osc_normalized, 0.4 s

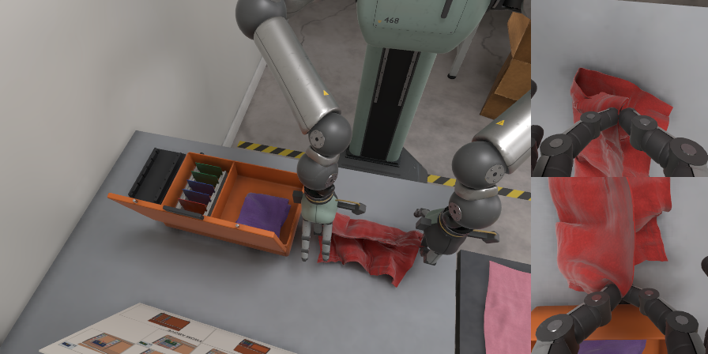R 630 -122 102, -3 7 -100, 100 3 -2, 0, tips 0 -7 146, 23 77 145, 0 8 148, -23 89 140. L 629 114 103, -9 -7 -99, 100 0 -9, 0, tips 0 8 145, 23 -78 145, 0 -7 147, -23 -78 145. Base. Camera 1020 -73 896, -51 -23 -83, -29 95 -9

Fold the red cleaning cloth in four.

[0.183, -0.021, -0.180, 0.000, -0.028, -0.001, 1.00, 0.000, 0.000, 0.000, 0.000, 0.000, 0.000, 0.000, 0.000, 0.000, 0.000, 0.000, 0.000, 0.184, -0.023, -0.180, 0.000, -0.063, -0.003, 1.00, 0.000, 0.000, 0.000, 0.000, 0.000, 0.000, 0.000, 0.000, 0.000, 0.000, 0.000, 0.000, 0.000, 0.000, 0.000]
